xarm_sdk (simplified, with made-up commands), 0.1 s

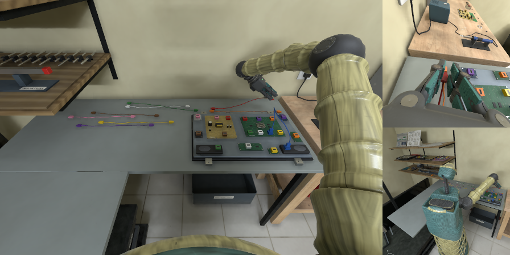R 856 -654 973, -31 -74 -60, -92 40 -2, 15. Base. Head -12 42. Camera 131 -19 1487, 72 -16 -67, -21 -98 0
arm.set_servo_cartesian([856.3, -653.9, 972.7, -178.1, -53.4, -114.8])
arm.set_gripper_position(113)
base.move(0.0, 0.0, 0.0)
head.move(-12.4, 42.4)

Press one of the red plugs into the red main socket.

arm.set_servo_cartesian([840.7, -648.1, 1003.8, -178.4, -42.9, -125.1])
arm.set_gripper_position(0)
